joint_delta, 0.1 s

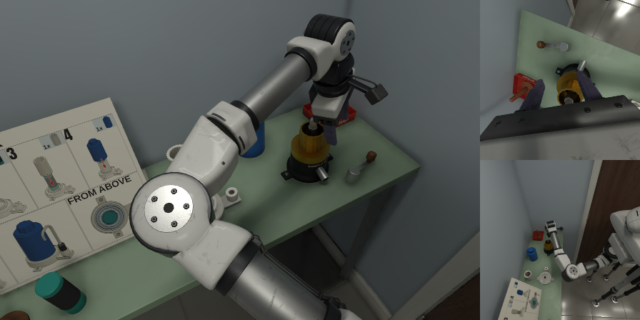R joints -26 104 75 103 67 86 76, 646 -284 156, -4 -27 -96, -40 89 -23, 63. Torso joints 535. Camera 349 152 601, 58 -35 -73, -58 -81 -7

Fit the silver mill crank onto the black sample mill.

R467504521572523407247498
